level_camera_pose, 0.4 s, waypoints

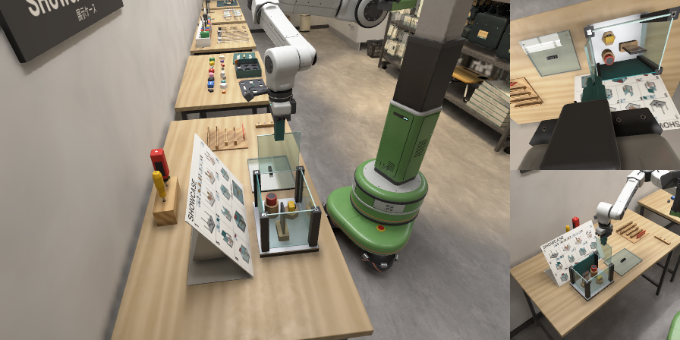R 56 462 788, -1 100 0, 10 0 -99, 2. Base. Camera 768, -2 60 80, 100 4 0
R514616447499600500510500401002 B500500500

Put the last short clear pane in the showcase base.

R514638447500600500510500401000
